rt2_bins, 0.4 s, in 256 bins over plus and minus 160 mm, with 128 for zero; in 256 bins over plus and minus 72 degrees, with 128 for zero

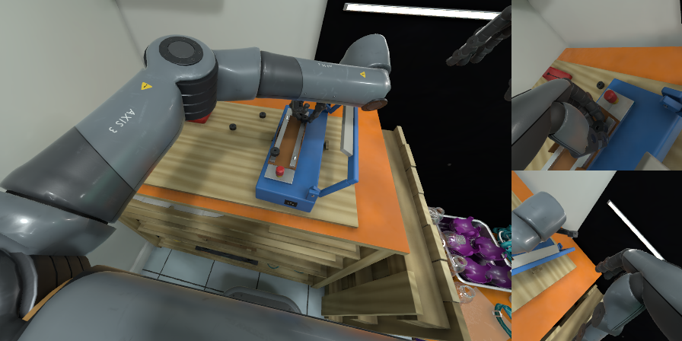R 523 -304 320, 0 0 -100, 97 26 0, 96, tips 17 -13 122, 29 106 123, 6 107 125, -18 107 121. L 632 -40 112, 0 0 -100, -47 -88 0, 16, tips 17 -31 123, 25 -63 124, 6 -63 124, -13 -40 63. Base. Camera 123 14 483, 59 12 -80, 19 -98 0

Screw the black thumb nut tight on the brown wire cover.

0 128 128 128 128 128 128 0 128 128 128 128 128 128 128 128 128 128 128 128 128 129 128 128 128 49 254 129 124 126 127 130 127 128 129 128 128 128 125 128 128 128
